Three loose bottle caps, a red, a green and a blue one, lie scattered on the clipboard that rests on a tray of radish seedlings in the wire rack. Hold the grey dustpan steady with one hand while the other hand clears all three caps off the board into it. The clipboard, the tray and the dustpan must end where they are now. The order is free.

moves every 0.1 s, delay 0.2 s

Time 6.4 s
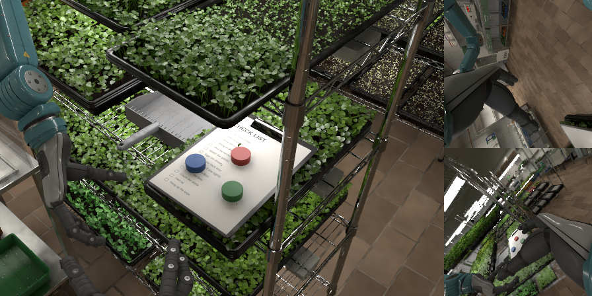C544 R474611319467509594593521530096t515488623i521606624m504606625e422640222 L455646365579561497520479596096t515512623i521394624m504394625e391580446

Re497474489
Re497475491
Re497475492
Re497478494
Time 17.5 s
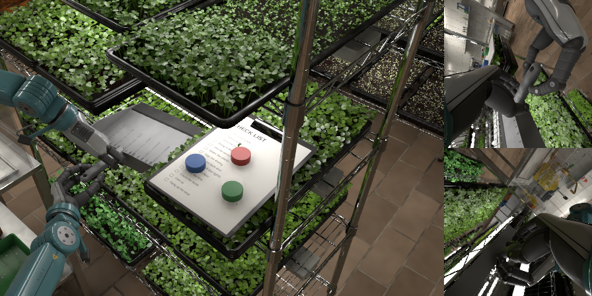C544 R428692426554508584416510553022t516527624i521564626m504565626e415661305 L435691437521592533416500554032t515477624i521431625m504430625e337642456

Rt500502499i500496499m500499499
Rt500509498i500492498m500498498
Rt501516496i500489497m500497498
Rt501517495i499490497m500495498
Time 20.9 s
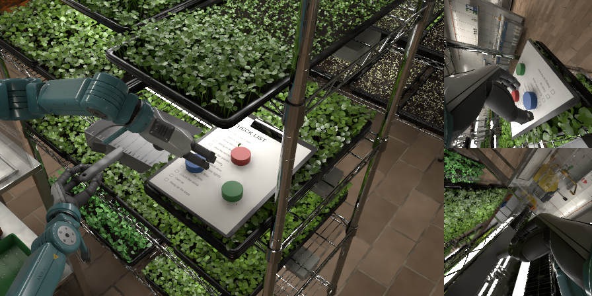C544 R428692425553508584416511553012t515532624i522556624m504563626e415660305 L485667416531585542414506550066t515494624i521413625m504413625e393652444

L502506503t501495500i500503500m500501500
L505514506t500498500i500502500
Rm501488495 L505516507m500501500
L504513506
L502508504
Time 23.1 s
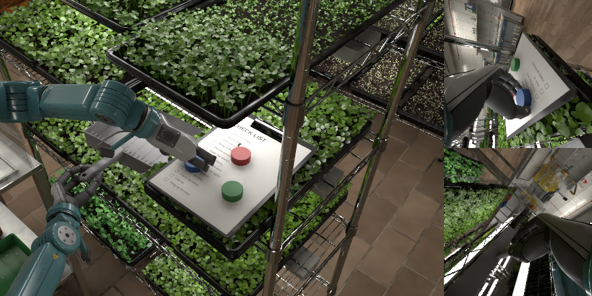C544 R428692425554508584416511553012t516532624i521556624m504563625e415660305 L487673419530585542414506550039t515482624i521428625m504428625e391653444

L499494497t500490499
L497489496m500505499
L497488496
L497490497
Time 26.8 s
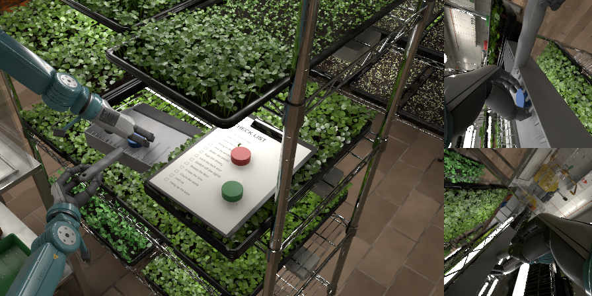C544 R428692425553508584416511553012t516532624i521556624m504563625e416660305 L446698463528585545411506545055t514489624i521418625m504419626e355614464

Lt503502500
Li500501500
Lt503500500
hold
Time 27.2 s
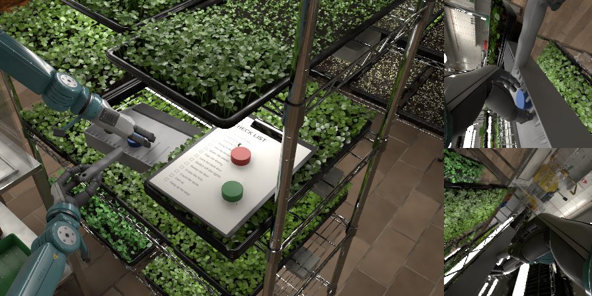C544 R428692425553508584416511553012t516532624i521556624m504563625e416660305 L446698463528585545411506546061t514493624i521416625m504417626e355614464

Lt503499500
Lt503498500
L506496499499499498500
L514488498498498495500t503497500
L522480497498496492500t500497500
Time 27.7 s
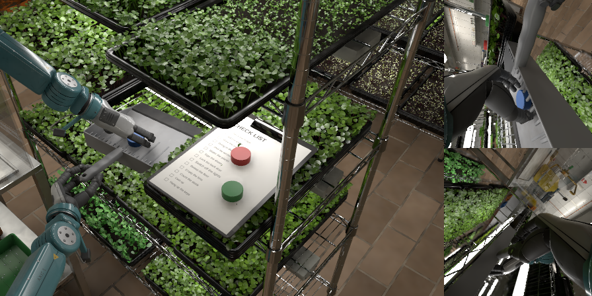C544 R428692425553508584416511553012t516532624i521556624m504563625e416660305 L446697463528585545411506545060t515493624i521417625m504417626e355614464

L527475495497495490500t498500500i500499500m500498500
L533470491497494489500t498503500i500496500m500495500
L537468487496493488500
L539468483496492488500
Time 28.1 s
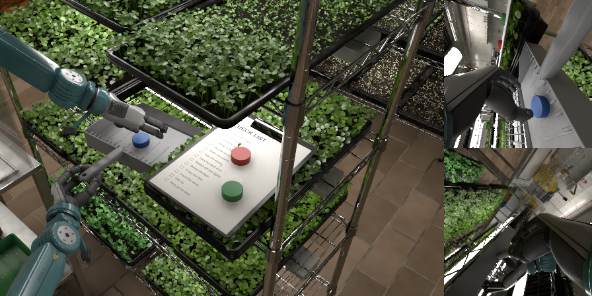C544 R428692425553508584416511553012t516532624i521556624m504563625e416660305 L457688461536583543410519539059t516490624i521417625m504416626e356617464

L539469478497492489500
L538473473498493491500
L537478468499494495500
L537483464500495499500
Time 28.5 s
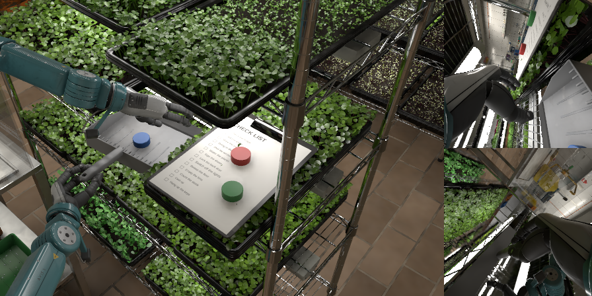C544 R428692426554508584416511553012t516532624i521556624m504563625e416660305 L474675452544578544410535527065t515493624i521413625m504412626e362630462

L538488460501497504500
L539492460502498508500e558516470
L539494461503500512500
L538496465504501513500
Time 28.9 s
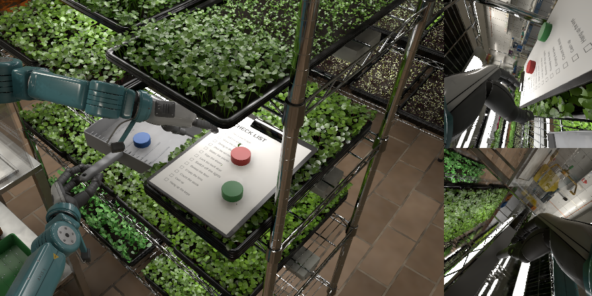C544 R428692426554508584416511553012t516532624i521556624m504563625e416660305 L490668436540579547408533521065t515493624i521413625m504412626e381646453

L535497471504502513500
L527498479504502510500
L518498487503502507500
L511499493501501504500
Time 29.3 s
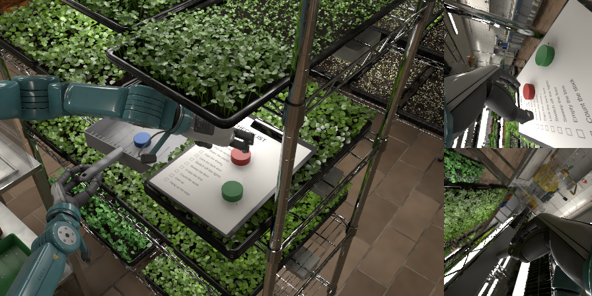C544 R428692425554508584416511553012t516532624i521556624m504563625e415660305 L505666423525582551404514524065t515493624i521413625m504412626e405646438

L507500496501501503500
hold
L501500499500500500500
hold
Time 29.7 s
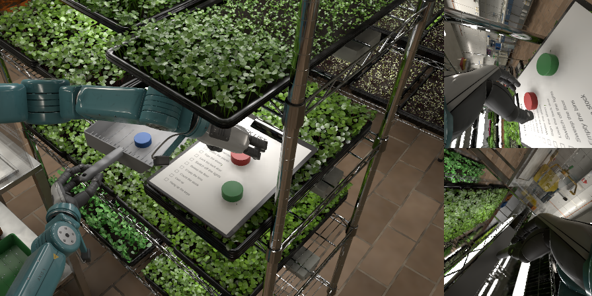C544 R428692425554508584416511553012t516532624i521556624m504563625e415660305 L509666420520583553404506526065t515493624i521413625m504412626e413643431

hold
L501505504t500498500i500502500m500501500
L503510508t500496500
L503513509t500491500i500505500m500503499
L503513508t500498500i500501500m500501500
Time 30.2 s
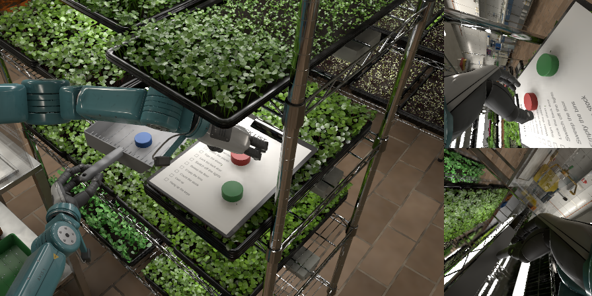C544 R428692425553508584416511553012t516532624i521556624m504563625e415660305 L510667420520583553404507526065t515493624i521413625m504412626e413643430

L502511507t500502500m500502500
L502508505
Lm500501500
L500501500
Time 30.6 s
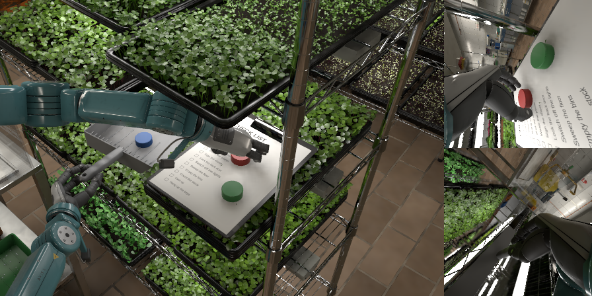C544 R428692425553508584416511553012t516532624i521556624m504563625e415660305 L511673424520583553404507526058t515489624i521416625m504414625e412645431

Lt500497500i500503500m500503500
Lt500495500i500505500m500505500
Lt500495500i500505500m500505500
Lt500495500i500505500m500505500
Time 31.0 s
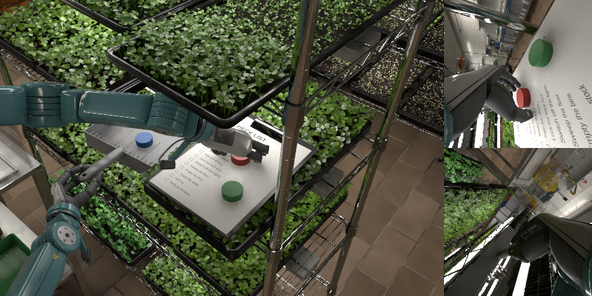C544 R428692425553508584416511553012t516532624i521556624m504563625e415660305 L511673424520583553404507526058t515490624i521417625m504417625e412645431

Lt500496500i500505500m500505500
Lt500496500i500505500m500505500
Lt500496500i500505500m500505500
Lt500496500i500505500m500505500
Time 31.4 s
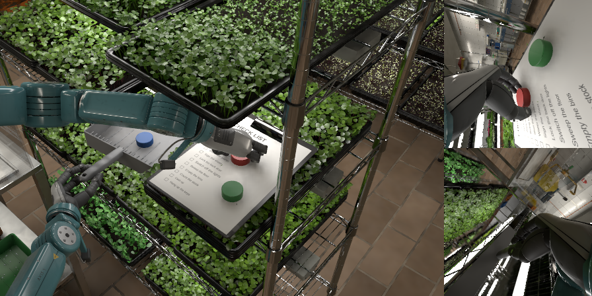C544 R428692425553508584416511553012t516532624i521556624m504563625e415660305 L511673424520583553404507526046t515485624i521423625m504423625e412645431

Lt500496500i500505500m500505500
Lt501501500i500499500m500505500
Li500499500m500505500
Lt501494499i500504499m500501499
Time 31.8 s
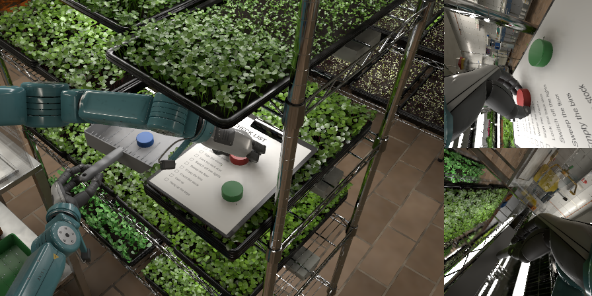C544 R428692425553508584416511553012t516532624i521556624m504563625e415660305 L511673424520583553404507526040t514483624i521427626m504429626e412645431

Lt501486498i500508499m500502499
Lt501488499i500506499m500501499
Rt503513496i499498499m500487494 L500499500t500489499i500506499m500503499
L499495499i500507499
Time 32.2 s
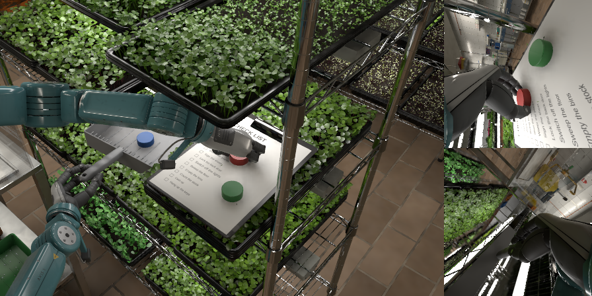C544 R428692425553508584416511553012t516532624i521556624m504563625e415660305 L511673424520583553404507526038t515481624i521428625m504429625e412645431

L497490497t500489498
L497487496t501489498i499508499m500504499
L497488496
L498493497t502488498
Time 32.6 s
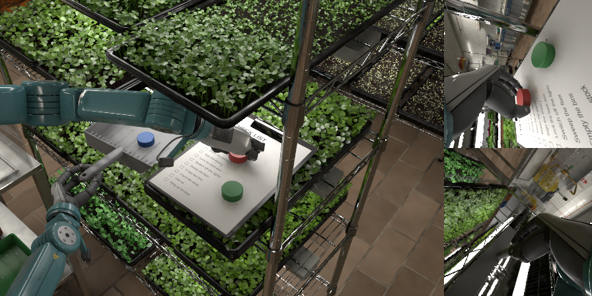C544 R428692425553508584416511553012t516532624i521556624m503563625e415660305 L510671423520583553404507526037t514481624i521428625m504429625e412644431

Li500508498
hold
Lm500505499
L499500501t501487497i500508498
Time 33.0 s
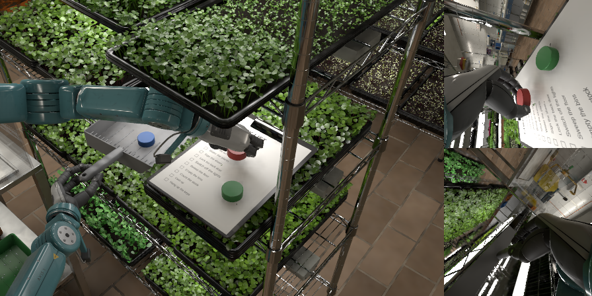C544 R428692425554508584416511553012t516532624i521556624m503563625e415660305 L510668423520583553404507526037t515481624i521429626m504429625e412643431

L491500506500501499500
L482500513499502497500t501486497m500505498
L475500521499503496500t501486498i500509498
L470499527499503495500
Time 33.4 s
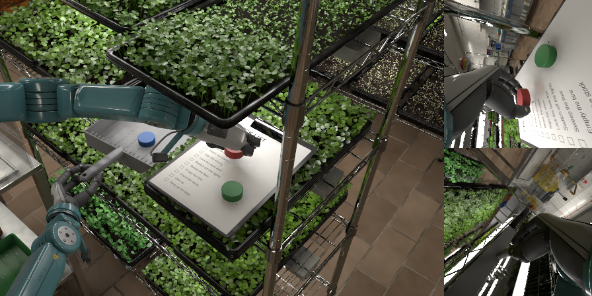C544 R428692425553508584416511553012t516532624i521556624m503563625e415660305 L507668424521582552404508527036t515480624i521429625m504429625e410644433

L465499532499504496500
L462499536499505496500t501485497i499509498
L462502539500504497500e448481534
L463506539500504498500
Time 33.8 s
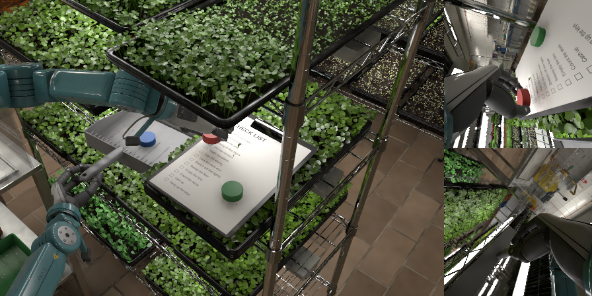C544 R428692425553508584416511553012t516532624i521556624m503563625e415660305 L494668436530581550406515532036t514481624i522429625m504430625e394645447

Rt502513496i500498500 L466514538500504500500
L468521536500504502500
L472530531501503503500
L476537525501502504500
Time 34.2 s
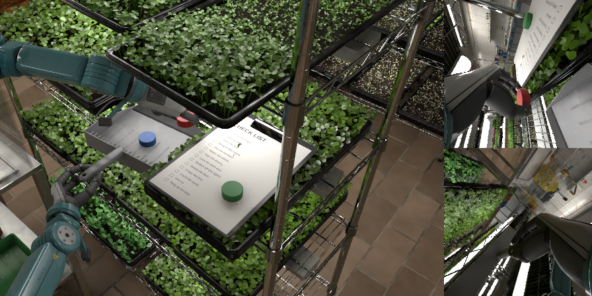C544 R428692425553508584416511553012t516532624i521556624m503563625e416660305 L478672453535581548409517538036t514480624i521429625m504429625e373635459

L482538517501501505500
L486536511501501505500
L490530507501501504500
L492524505501500503500
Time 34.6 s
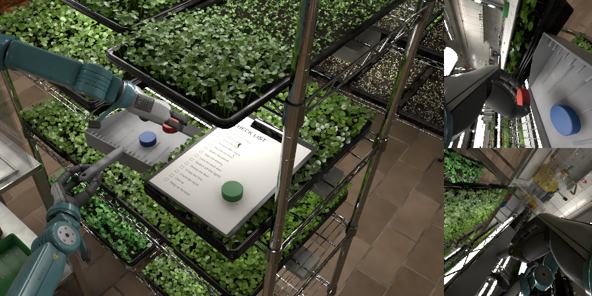C544 R428692425553508584416511553012t516532624i521556624m503563625e416660305 L469687463532582548409511541036t514480624i521429625m504429625e364630462

L495517502501500502500
L497512501t502489498i500507499m500504499
L498507500500500501500t501496500i500502500m500501500
Lt500501500i500499500m500499500
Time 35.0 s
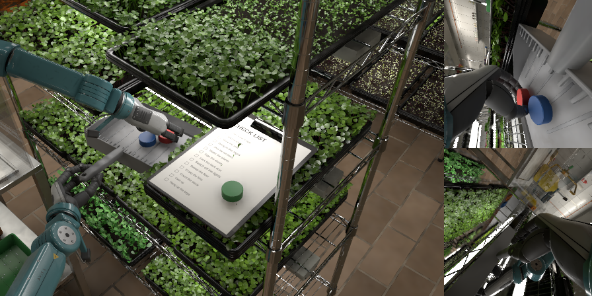C544 R428692425553508584416511553012t516532624i521556624m503563625e416660305 L466696465529582549409507542036t514480624i521429625m504429625e363633461

L500501500t500501500i500499500m500499500
Lt500501500i500498500m500498500
Lt500502500i500498500m500497500
Lt500505500i500493500m500493500
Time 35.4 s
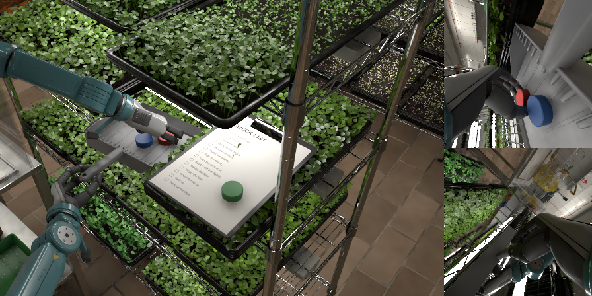C544 R428692425554508584416511553012t516532624i521556624m503563625e415660305 L465698465528583549409507542040t514482624i521428625m504428625e364633461

Lt501509500i500489500m500491500
Lt502510500i500488500
Lt502508500i500493500m500496500
Lt503506500i500499500
